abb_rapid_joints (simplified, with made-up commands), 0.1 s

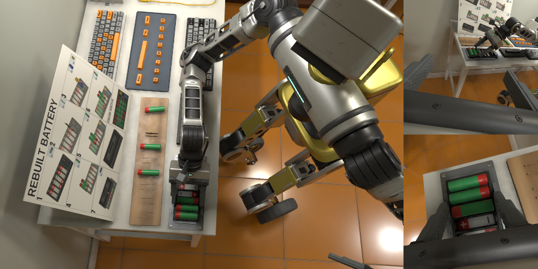R joints 37 17 -62 104 -141 65 5, 416 82 33, 29 57 -77, 89 -46 0, 71. L joints -41 31 76 117 130 -93 121, 224 407 238, 63 -72 -29, -74 -67 4, 110. Torso joints 384. Base. Camera 499 264 1059, -18 -32 -93, -92 40 4
T_ROB_R: MoveAbsJ [37.3,16.9,-62.0,103.8,-141.3,65.1,4.5], v10, fine, tool0;
T_ROB_R: g_MoveTo 70.8;
T_ROB_L: MoveAbsJ [-41.4,31.1,75.7,116.5,129.6,-92.8,121.4], v10, fine, tool0;
T_ROB_L: g_MoveTo 110.0;
Set_torso [384.1];
Set_base [0.0,0.0,0.0];

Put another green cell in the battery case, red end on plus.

T_ROB_R: MoveAbsJ [38.2,16.8,-61.5,105.1,-140.6,66.9,5.3], v60, fine, tool0;
Set_base [-0.3,0.0,0.0];
